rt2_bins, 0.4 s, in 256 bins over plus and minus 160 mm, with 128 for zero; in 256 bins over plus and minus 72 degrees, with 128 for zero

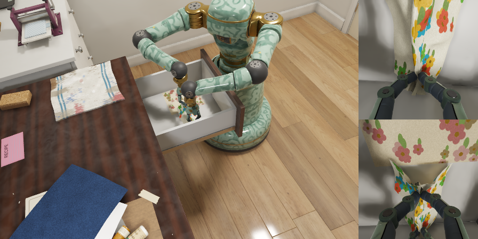R 441 -82 608, 13 13 -98, -71 70 0, 0, tips 0 -3 98, 0 7 98. L 514 -10 597, 9 9 -99, -71 70 0, 0, tips 0 5 98, 0 -5 98. Camera 1202 358 1528, -55 -35 -76, -43 90 -10

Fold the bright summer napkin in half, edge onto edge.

0 142 110 150 123 122 128 255 128 128 128 128 128 128 140 112 159 125 125 128 254 128 132 130 128 123 132
